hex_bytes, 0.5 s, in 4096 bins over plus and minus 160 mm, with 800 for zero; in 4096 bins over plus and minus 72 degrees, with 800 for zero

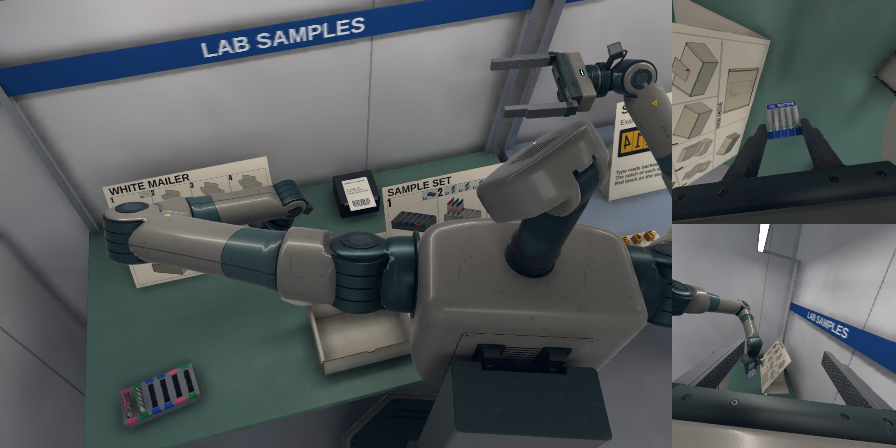R 332 730 867, -100 7 -1, -1 -4 100, 128. L -223 1160 710, -39 92 -8, 68 22 -70, 56. Base. Camera 1292, -1 81 58, 100 2 0

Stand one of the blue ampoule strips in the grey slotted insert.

80080080480080080000025B863A8F802621A069C7800800800
